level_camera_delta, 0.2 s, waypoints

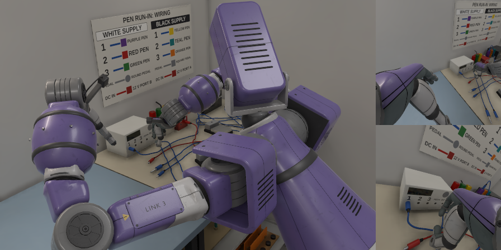R -151 591 1218, -23 96 13, -26 -19 95, 13, tips 17 26 105, 18 64 106, 6 43 73, -10 41 65. L -246 379 839, 37 87 33, 67 0 -74, 96, tips 15 12 123, 21 -106 124, 4 -106 125, -13 -107 122. Base. Camera 1456, -2 40 92, 100 5 0

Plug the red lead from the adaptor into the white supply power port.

R501503501495474495497t501505499i501496499m500500500r500500500 L500500500500500500500 B500500500
